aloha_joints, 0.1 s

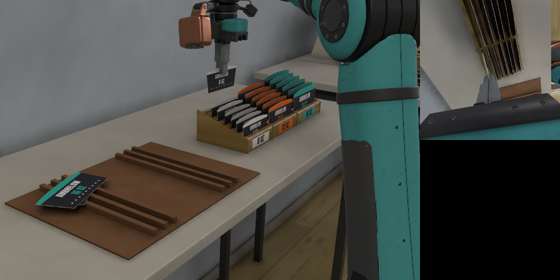R joints 40 11 80 0 88 -122, 612 -459 167, 0 0 -100, -99 14 0, 0. Camera 16 602 430, 48 -81 -34, -86 -51 2
[0.694, 0.201, 1.389, -0.001, 1.543, -2.121, 0.00]

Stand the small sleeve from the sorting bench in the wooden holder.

[0.689, 0.215, 1.389, -0.001, 1.537, -2.196, 0.00]
